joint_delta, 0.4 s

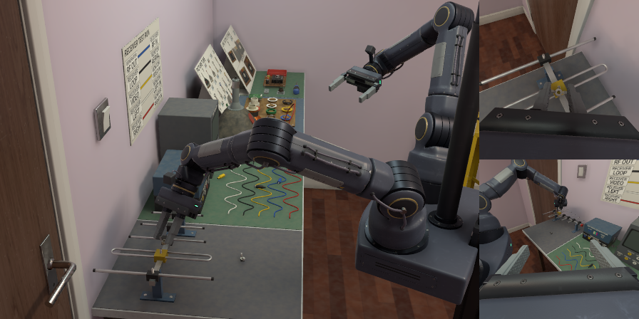R joints 53 13 14 103 46 90 47, 384 -280 358, 24 93 -28, 97 -23 7, 110. L joints 29 54 31 75 89 -77 118, 577 452 145, 5 64 -77, 100 -7 0, 29. Torso joints 533. Base. Camera -204 1353 958, 47 -76 -45, -85 -52 1

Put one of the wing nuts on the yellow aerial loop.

L508501498490500508487471
